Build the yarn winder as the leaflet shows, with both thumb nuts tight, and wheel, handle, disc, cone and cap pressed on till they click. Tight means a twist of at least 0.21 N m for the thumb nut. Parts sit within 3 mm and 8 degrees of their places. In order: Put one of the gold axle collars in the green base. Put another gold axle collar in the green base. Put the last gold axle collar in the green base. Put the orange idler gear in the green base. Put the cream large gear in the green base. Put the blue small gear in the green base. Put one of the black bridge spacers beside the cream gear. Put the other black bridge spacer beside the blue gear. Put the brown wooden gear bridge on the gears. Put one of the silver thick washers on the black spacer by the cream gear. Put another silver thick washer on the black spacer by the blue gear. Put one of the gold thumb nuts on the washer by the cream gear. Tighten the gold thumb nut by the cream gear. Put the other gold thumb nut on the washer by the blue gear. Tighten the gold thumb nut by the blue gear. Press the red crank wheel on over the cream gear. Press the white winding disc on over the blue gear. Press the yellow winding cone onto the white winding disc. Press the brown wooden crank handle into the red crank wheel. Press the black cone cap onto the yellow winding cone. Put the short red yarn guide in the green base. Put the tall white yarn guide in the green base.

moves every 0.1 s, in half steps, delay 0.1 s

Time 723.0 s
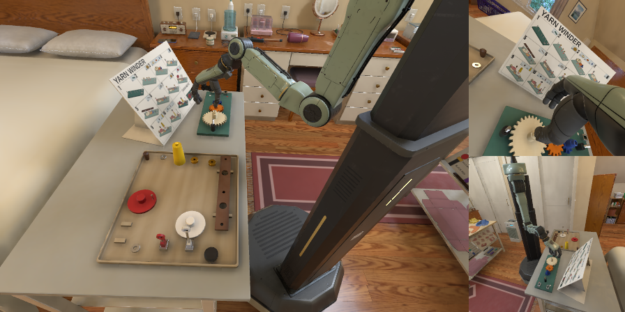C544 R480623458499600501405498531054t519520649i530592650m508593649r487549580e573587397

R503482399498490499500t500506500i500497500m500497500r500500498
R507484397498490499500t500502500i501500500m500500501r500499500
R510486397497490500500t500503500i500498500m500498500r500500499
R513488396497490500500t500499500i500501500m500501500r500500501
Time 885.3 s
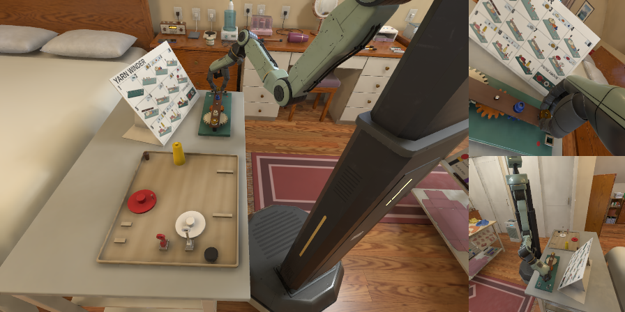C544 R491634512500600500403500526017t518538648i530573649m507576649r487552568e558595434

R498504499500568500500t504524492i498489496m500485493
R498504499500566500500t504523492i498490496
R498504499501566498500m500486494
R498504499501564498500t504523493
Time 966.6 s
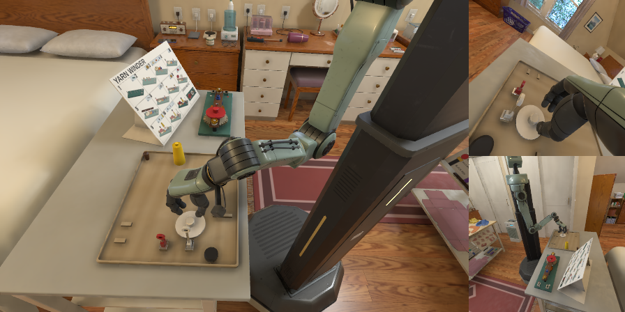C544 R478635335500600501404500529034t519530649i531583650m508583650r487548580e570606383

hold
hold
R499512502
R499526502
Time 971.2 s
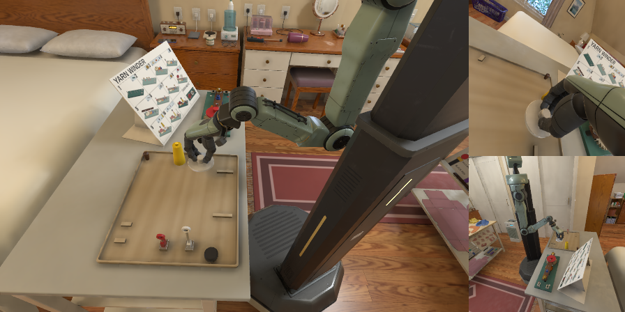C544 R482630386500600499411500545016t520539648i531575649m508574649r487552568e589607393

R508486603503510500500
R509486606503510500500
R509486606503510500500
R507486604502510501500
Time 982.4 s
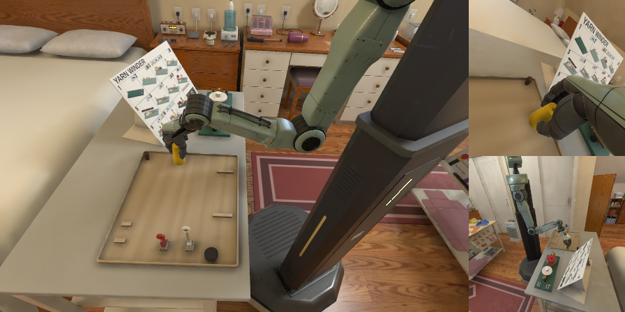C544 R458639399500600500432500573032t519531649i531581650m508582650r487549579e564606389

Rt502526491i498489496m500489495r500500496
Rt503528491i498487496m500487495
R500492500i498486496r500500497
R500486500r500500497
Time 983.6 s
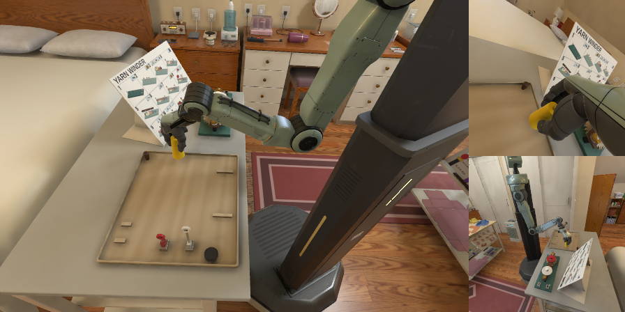C544 R459631399500600500432500573028t520534648i531581650m508581649r487550569e562605389

R512490536
R518486554499502502500
R524482569
R529478581500502500500
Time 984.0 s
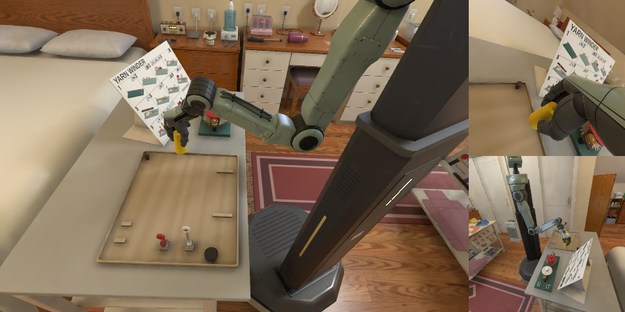C544 R461629406500600500432500574028t520534648i531581650m508581649r486552568e564606390

R531476591501504498500
R532476596
R532476596503502500500
R532476596502504501500
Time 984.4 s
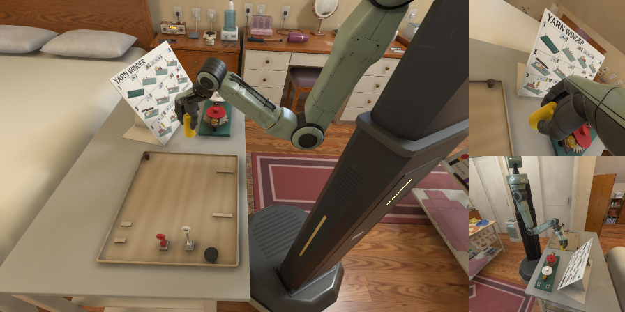C544 R467624426500600499433500575028t520534648i531581650m508581649r486552568e566606393

R532476596
R533476598503502500500
R532478596503504500500
R532480596
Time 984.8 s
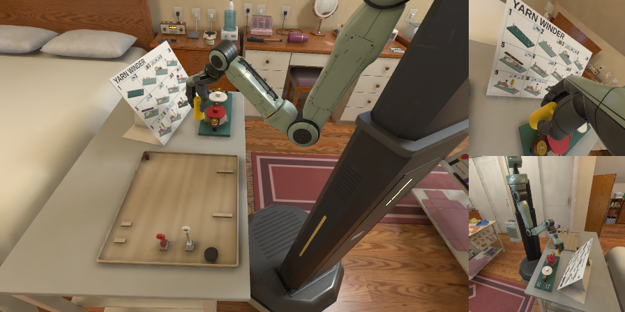C544 R475619448499600500435500576028t520534648i531581650m508581649r486552568e565606397

R533480598
R533482598503504500500
R533484598
R530486595
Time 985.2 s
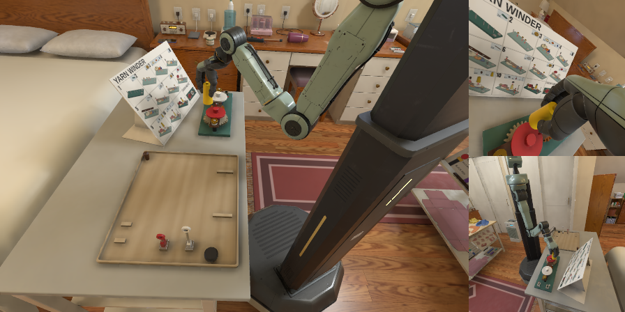C544 R482615470499600500436499577028t520534648i531581650m508581649r486552568e562604405

R530490589500504500500
R526498579
R523506563503502500500
R515514541
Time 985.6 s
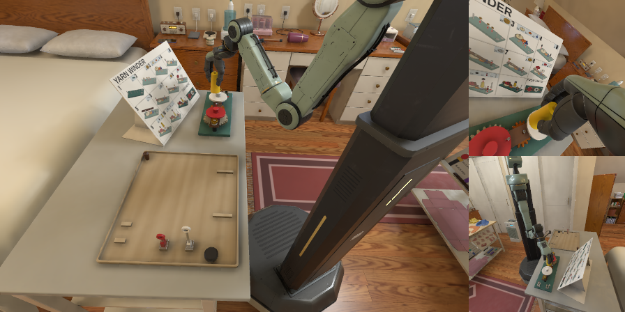C544 R489613489499600499438500578028t520534648i531581650m508581649r486552568e559602414

R506520521
R502514507
hold
hold
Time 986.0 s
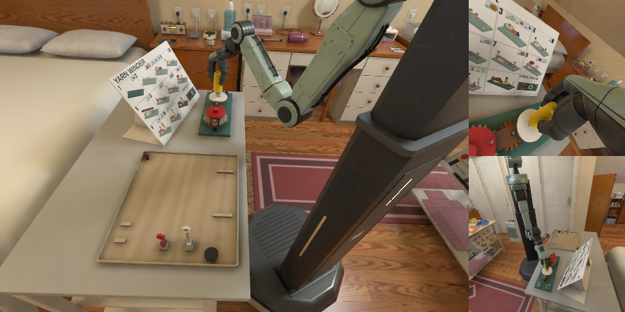C544 R491616495499600500438499579028t520534648i531581650m508581649r486552568e560602416

hold
R500502500
R502506501
R502506501499500502500
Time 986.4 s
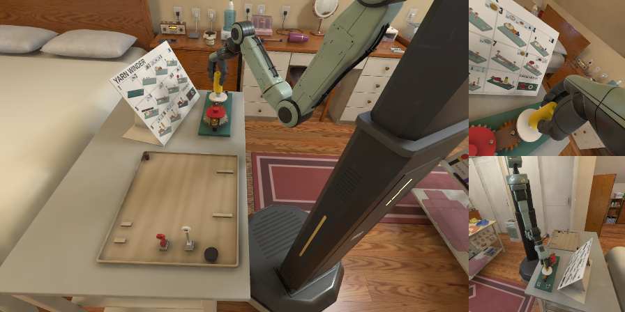C544 R491617495499600501438499579028t520534648i531581650m508581649r486552568e560602416

R500506500
R501508498
R501508498
R500508500
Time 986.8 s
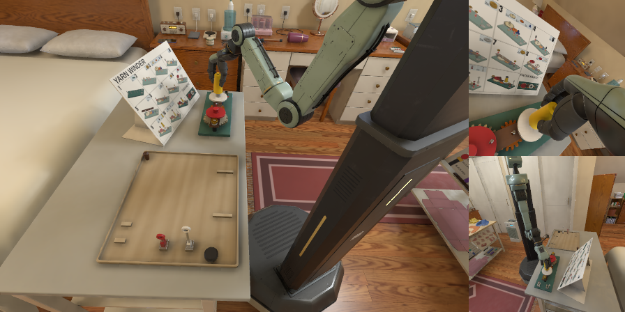C544 R491618495499600500438499579028t520534648i531581650m508581649r486552568e561602415

R500508500
R502506501
hold
hold
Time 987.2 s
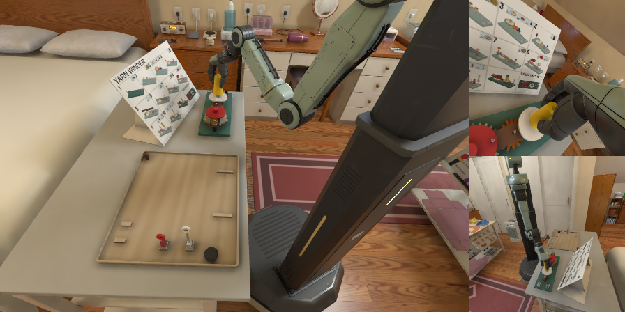C544 R491620495499600500438499579028t520534648i531581650m508581649r486552568e561602414

hold
R500508500
R500518500
R500520500
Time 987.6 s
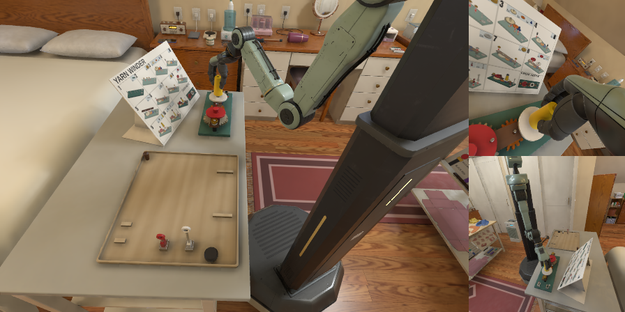C544 R491621496499600500438499579028t520534648i531581650m508581649r486552568e561603414

R500514500
R500508500
hold
hold
R500508500
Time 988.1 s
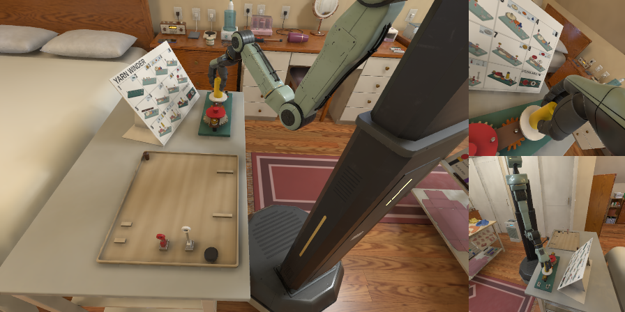C544 R491624496498600500438499579028t520534648i531581650m508581649r486552568e562603413

R501514498
R501518498
R500522500t504526492m499487495r500500499
R500526500
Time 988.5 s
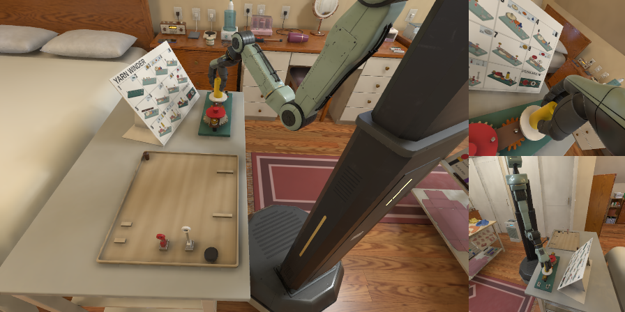C544 R491624496498600501438498579028t520534648i531581650m508581649r486552568e562603413

R500530500t503526492m499488496
hold
hold
R501520498
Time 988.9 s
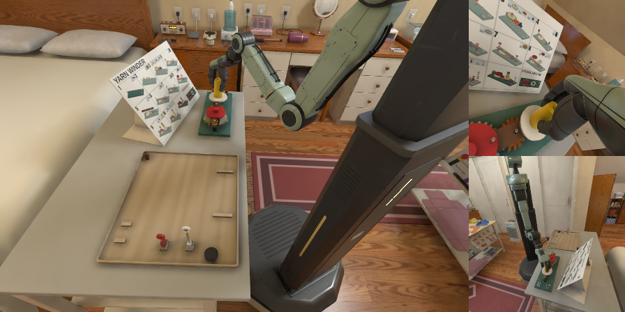C544 R491624496498600501438498579028t519534648i531580649m508581649r486552567e563603413

R501514498
R500506500
R501500498
hold
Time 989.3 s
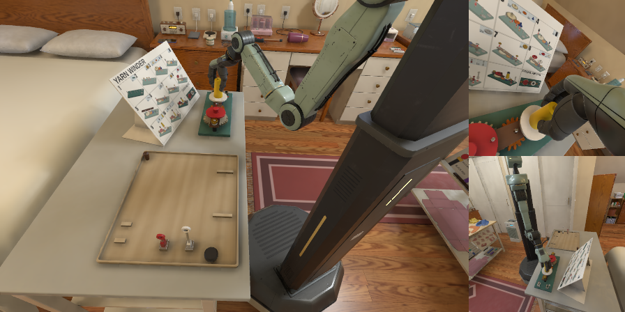C544 R491624496498600501438499579028t520534648i531581650m508581649r486552567e562603413

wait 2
Rt501514496i499493498m500494498
Rt499500500i500499500m500499500
Rt500499500i500501500m500501500
hold
Rt501500500i500501500m500501500
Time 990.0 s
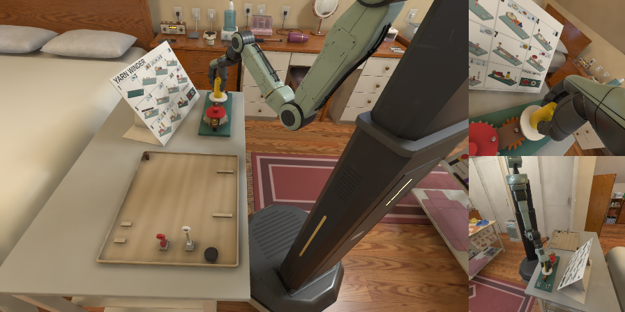C544 R491624495498600500438499579032t519531648i531582650m508582649r486552567e562603413

Ri500501500m500501500
Rt500495500i500505500m500505500r500500501
Rt500489500i499510500m500510500r500498505
Rr500499506
Rt500495500i500504500m500504500r500499506
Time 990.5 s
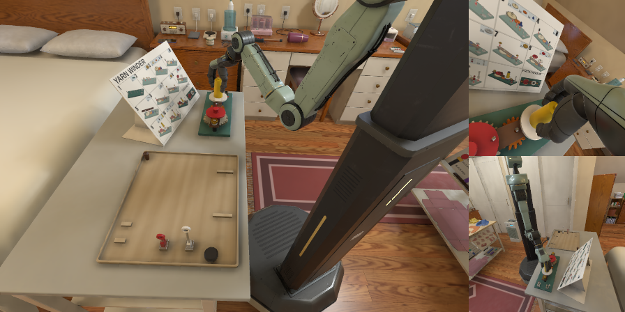C544 R491624495499600500438499579046t520524648i531590650m508590649r486551570e562603413

Rm500499500r501499506
Ri500499500r501499506
R499490502i500499500r501498505
R500474500r500499503
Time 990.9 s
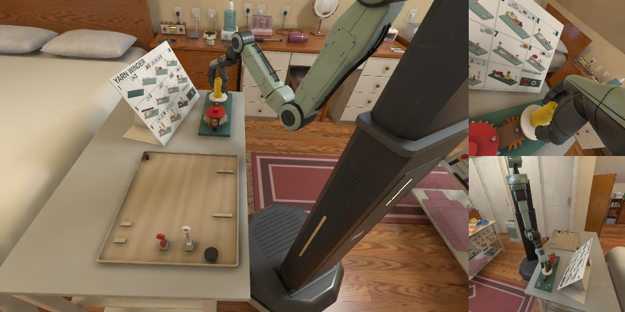C544 R491624495499600500438499579050t520522648i531591650m508591649r487549578e562603413

R500456500
R500440500
R497436497t500503500i500497500m501497500
R494444492t500504500i500495500m501496500
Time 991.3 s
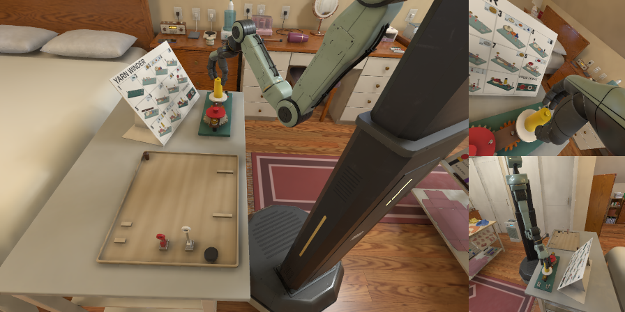C544 R491613495498600501438498579050t520522648i531591650m508591649r487549580e560602416

R485456480t500504500m500496500
R473470460498498499500t500504500i500495500m500496500
R462480443500496500500t500503500i500495500m500496500
R452488429500496500500t500503500m500496500
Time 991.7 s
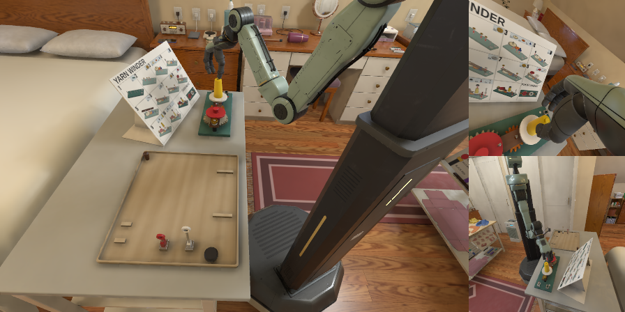C544 R487604489498600501438499578040t520526648i531585650m508585649r487549580e556600418

R447496420498496499500t500503500
R445504416498496499500t500503500i500499500m500499500
R444510414500496500500t500511498i499494499m500496499r500500497
R444512414500494500500t500501500i500500501m500500501r500500501
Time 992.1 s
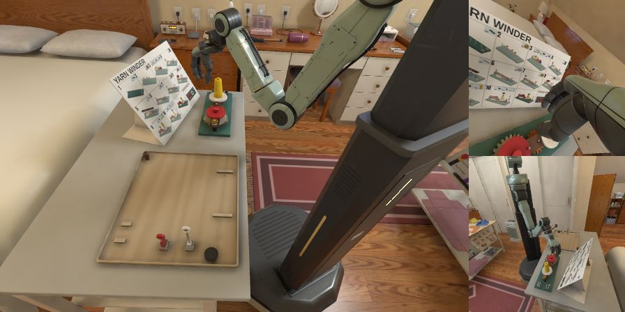C544 R475604471499600501435499576033t520530649i531581650m508582649r487549580e552601412

R445514416497494500500t500505499i500498499m500498499r500500499
R444516417497496500500t500496501i500503500m500501501r500500502
R444518417500496500500i500502500
R444520417500494500500r500500501
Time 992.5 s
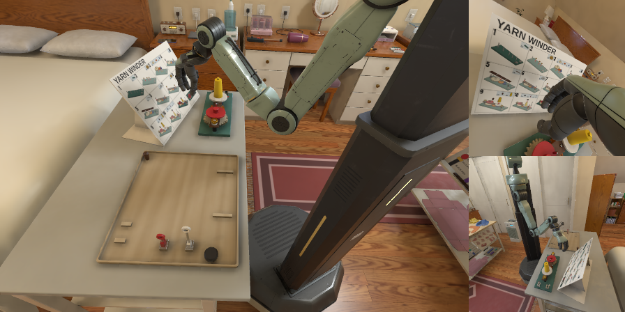C544 R462607452500600501433499574028t520533648i530580649m508581649r487548579e550601405

R445522419499494502500
R445524419499496502500
R448526418497496500500
R448528418497494500500
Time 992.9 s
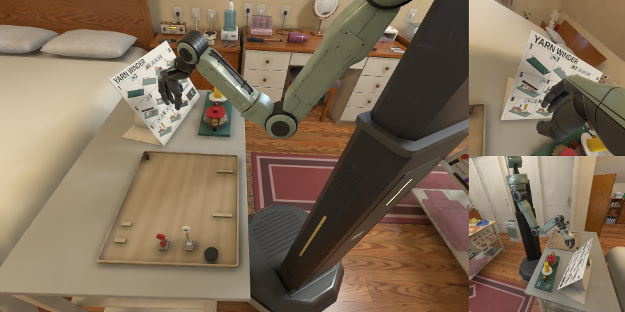C544 R450613434500600501430499572031t520531649i530582650m508581650r487548580e546601399

R445530419500494500500
R447532420
R450536422499496502500
R452542426499496502500
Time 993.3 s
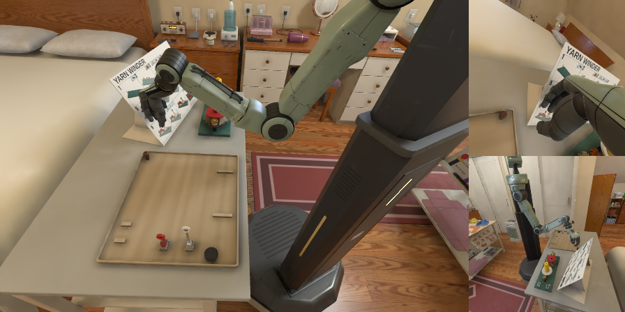C544 R438620416501600501428500569031t520531649i530582650m508581650r487548580e541599394

R455542435499496502500
R465542448499496502500
R477538465
R488534480
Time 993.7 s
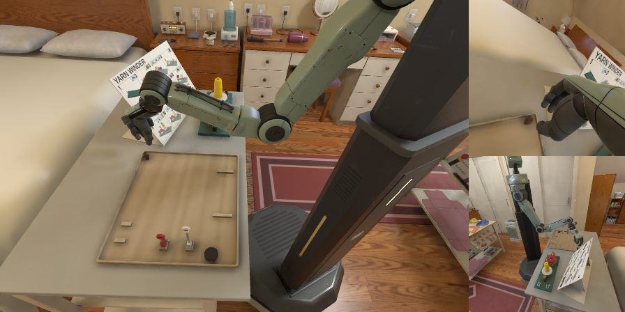C544 R429629402501600500426500567031t520531649i530582650m508581650r487548580e537597389

R495524491
hold
hold
hold
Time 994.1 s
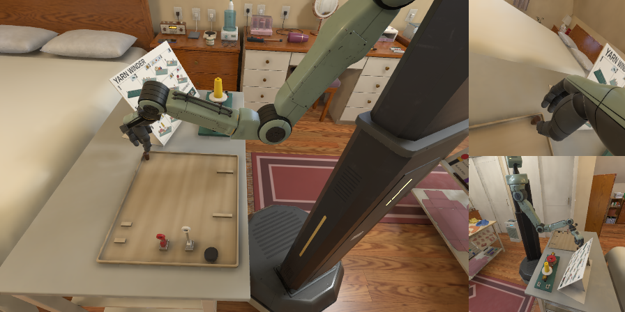C544 R428633400500600500426500567031t520531649i530582650m508581650r487548580e536597388

R500514503
R500528503
R502540501
R500542500
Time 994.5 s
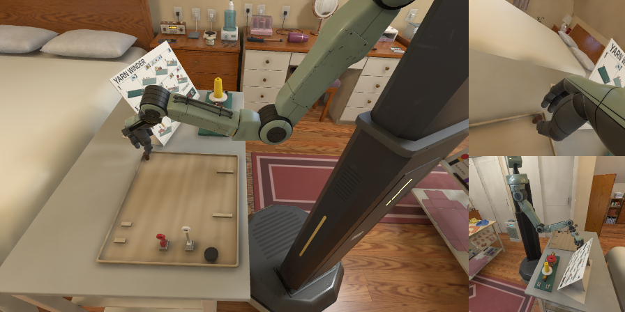C544 R428637401500600500426500567031t520531649i531582650m508581650r487548580e537598388

R500536500
R500524500
R502512501
hold
